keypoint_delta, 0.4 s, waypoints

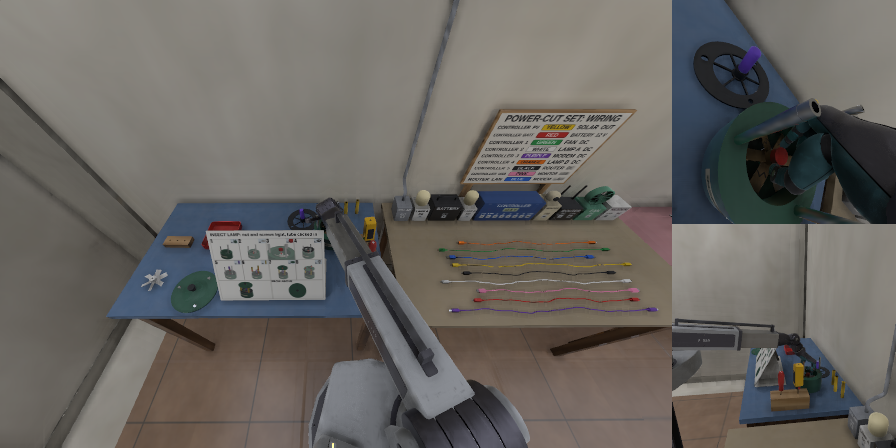R -20 808 664, 19 98 -9, -10 11 99, 10, tips 15 28 122, 16 71 123, 7 36 87, -8 31 78, -18 32 70. Base. Camera 893, 0 77 64, 100 0 0

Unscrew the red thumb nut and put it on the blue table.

R500500500500500496499501505t500499499i500499500m500500500r499500500l501500500 B500500500
